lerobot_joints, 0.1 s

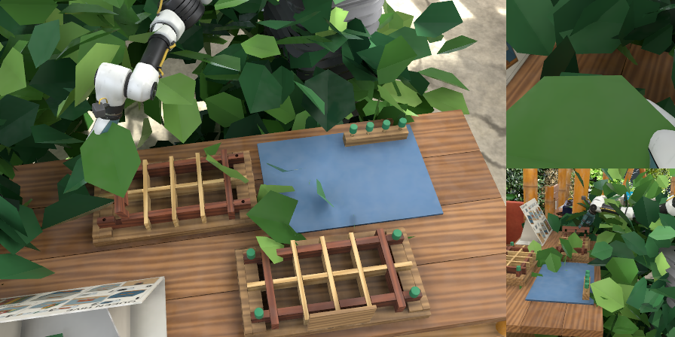R joints 27 62 58 42 -67 88, 440 -760 132, 55 20 -81, -15 -93 -33, 11, tips 15 33 124, 23 59 126, 7 60 125, -10 42 56, -22 42 51. Torso joints 349. Base. Camera 1208 -634 1172, -52 15 -84, 33 94 -4
{"j1.pos": 26.6, "j2.pos": 62.0, "j3.pos": 57.7, "j4.pos": 42.0, "j5.pos": -67.0, "j6.pos": 87.7, "grip.pos": 11, "thumb_x.pos": 15.1, "thumb_y.pos": 33.5, "thumb_z.pos": 124.1, "index_x.pos": 23.1, "index_y.pos": 59.0, "index_z.pos": 125.6, "middle_x.pos": 6.9, "middle_y.pos": 59.9, "middle_z.pos": 125.3, "ring_x.pos": -10.2, "ring_y.pos": 41.9, "ring_z.pos": 56.1, "little_x.pos": -21.7, "little_y.pos": 41.5, "little_z.pos": 50.7, "t1.pos": 348.6, "forward.pos": 0.0, "left.pos": 0.0, "turn_left.pos": 0.0}

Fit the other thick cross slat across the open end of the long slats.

{"j1.pos": 32.1, "j2.pos": 59.9, "j3.pos": 52.0, "j4.pos": 37.6, "j5.pos": -67.1, "j6.pos": 85.5, "grip.pos": 0, "thumb_x.pos": 16.7, "thumb_y.pos": 50.9, "thumb_z.pos": 118.1, "index_x.pos": 22.0, "index_y.pos": 48.8, "index_z.pos": 122.1, "middle_x.pos": 5.8, "middle_y.pos": 51.1, "middle_z.pos": 121.3, "ring_x.pos": -10.4, "ring_y.pos": 42.1, "ring_z.pos": 55.9, "little_x.pos": -21.3, "little_y.pos": 41.5, "little_z.pos": 50.6, "t1.pos": 348.6, "forward.pos": 0.1, "left.pos": -0.1, "turn_left.pos": 0.0}
